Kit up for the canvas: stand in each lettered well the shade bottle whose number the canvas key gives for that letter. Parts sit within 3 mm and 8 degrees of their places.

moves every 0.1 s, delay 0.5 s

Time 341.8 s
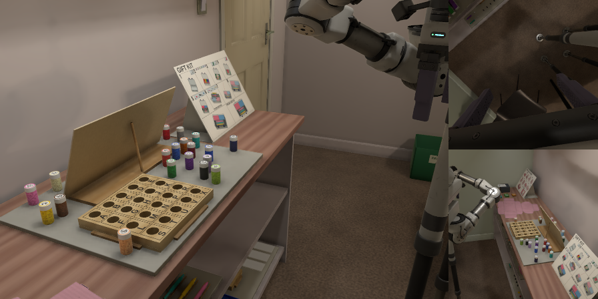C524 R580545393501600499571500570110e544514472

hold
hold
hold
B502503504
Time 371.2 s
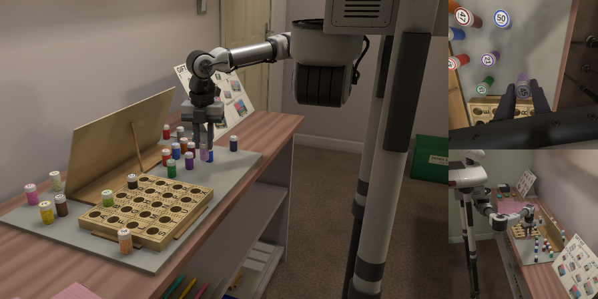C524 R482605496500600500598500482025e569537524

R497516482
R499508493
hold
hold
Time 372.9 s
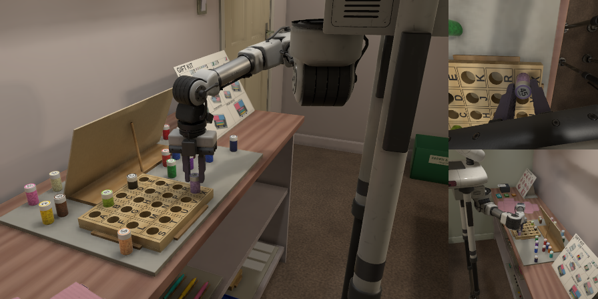C524 R478616468500600500598500482025e544541527

R500502500500500500511
hold
hold
hold
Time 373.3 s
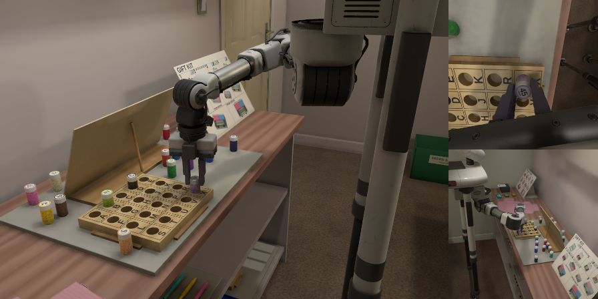C524 R478618468500600500598500482025e544543527

hold
hold
hold
hold
R500493508
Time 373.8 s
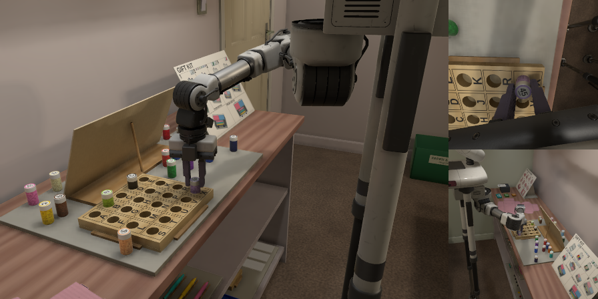C524 R478619468500600500598500482025e544543527

R500484516
R499474527501500500500e522484499
R499468534e525483497
R498463541
R498460544
R497460545501500499500
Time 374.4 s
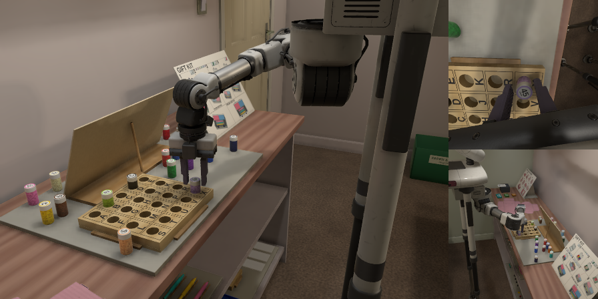C524 R478617469500600500598500482036e544542527

R496461546
R495463547
R495464548501500500500
R494465549
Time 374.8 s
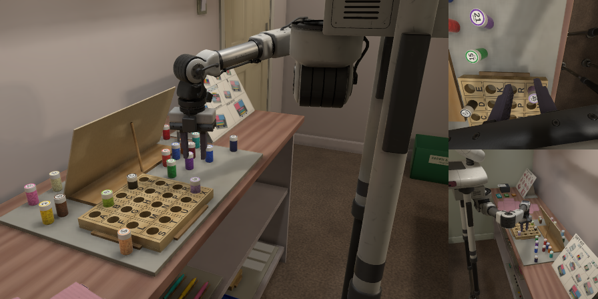C524 R477603484500600500598500482036e555535527

R493467549502500500500
R491470551
R490472552
R488475554501501499500
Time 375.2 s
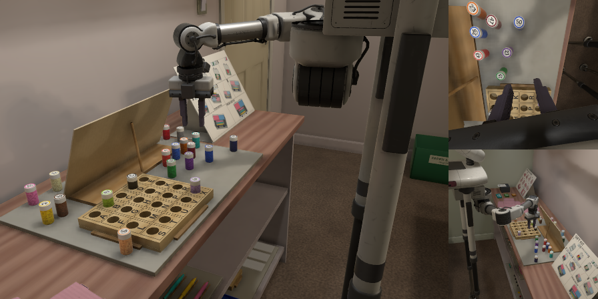C524 R476587502500600501598500482036e562528524

R486479555502501499500
R483486555
R480492556502500500500
R477501555
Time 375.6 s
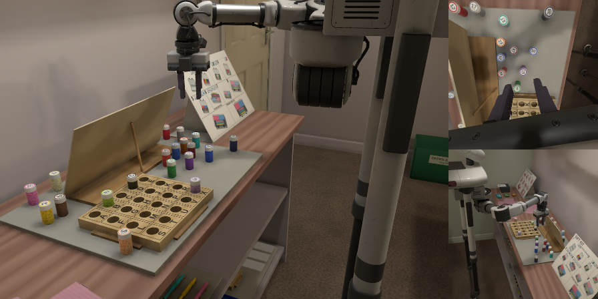C524 R473576520500600503598500483036e563523523

R474510552502500500500
R473525544
R474539537502500500500
R477550528502499499500
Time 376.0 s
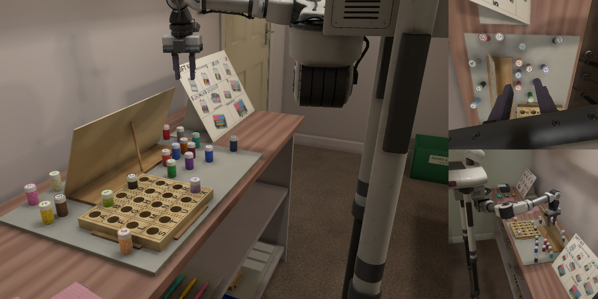C524 R466566545501600504598500482036e555521524

R480554522
R482557517
R484558514
R485559511
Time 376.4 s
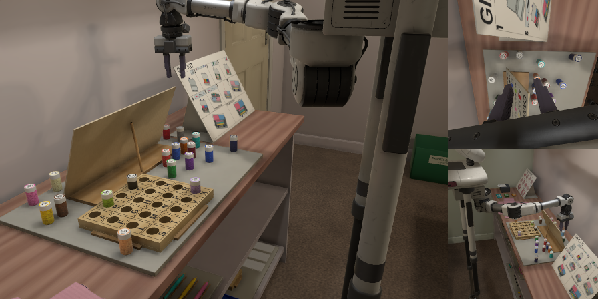C524 R456572564501600504598500482036e539524525

R486555508
R490541505
R494525503502500500500
R497511502
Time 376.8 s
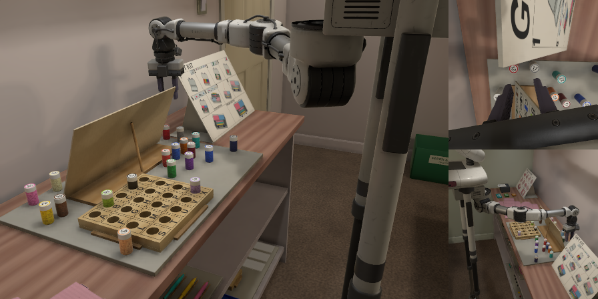C524 R448593573502600505598499482036e527535525

hold
hold
hold
R500505499
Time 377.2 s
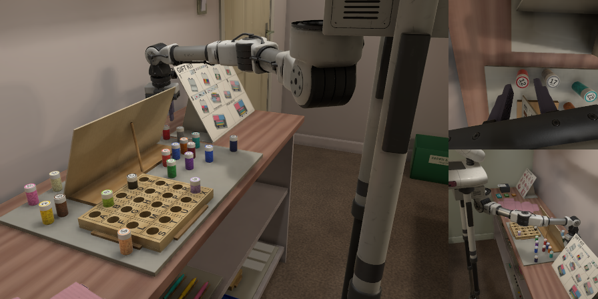C524 R444612577502600506598499482036e518546523

R501510499
R501515499
R501515500499500500484
R500512500
R500506500
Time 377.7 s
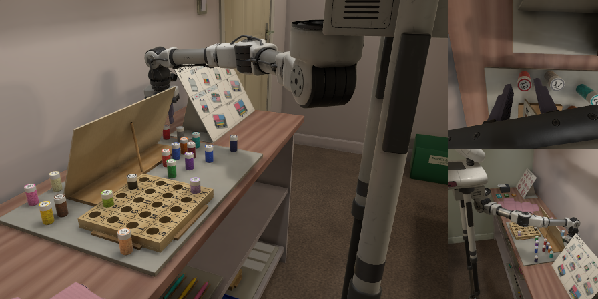C524 R443614577502600507598500482036e517547523

R500502500
hold
hold
hold
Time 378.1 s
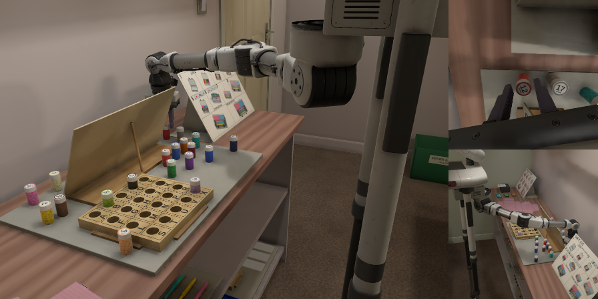C524 R444619577502600507598500482036e517550523

R500501500500500500493
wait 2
R500490499
R500478498
R499460495
R500448492
R499441488
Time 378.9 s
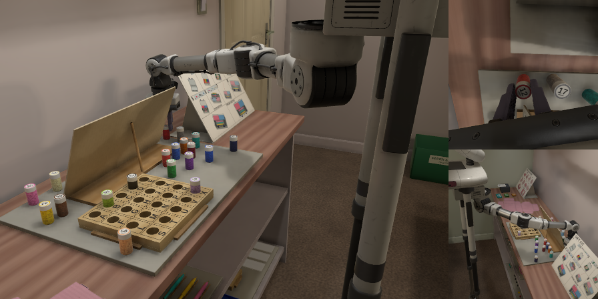C524 R443620577501600506598500482025e517551522

R499441484500500500500
R499444478
R499447472
R499451467
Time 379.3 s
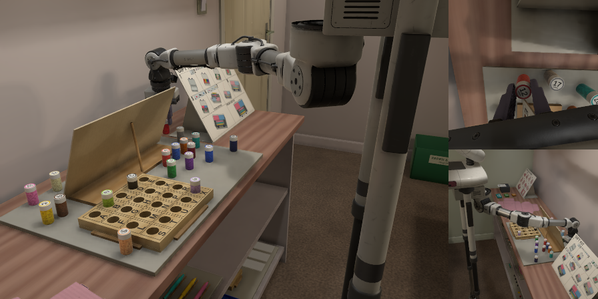C524 R443612576502600506598500482025e518546523

R498454462
R497458458
R497461454e508482497
R496467450e506483496
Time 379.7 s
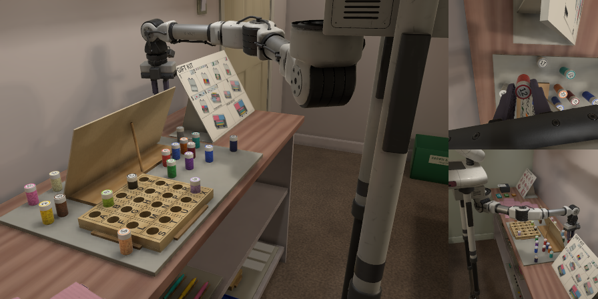C524 R443591571501600507598500483025e523534524

R496474447499501500500e504485496
R495483444
R494491441
R494499440
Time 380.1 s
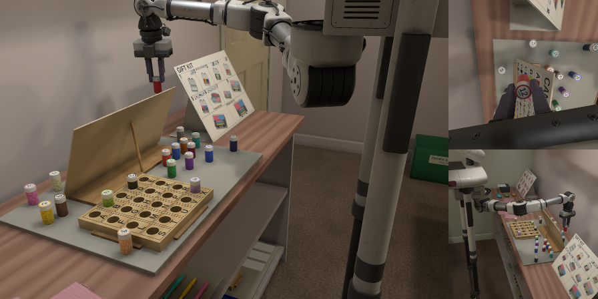C524 R443570554501600507598500483025e527523523

R494504440500500501500
R492507440
R491509440
R491511441
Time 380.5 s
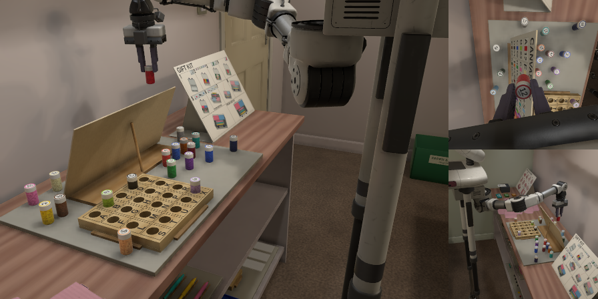C524 R441558533502600507598500482025e529517521

R491514442
R490517443
R489519444
R488522445
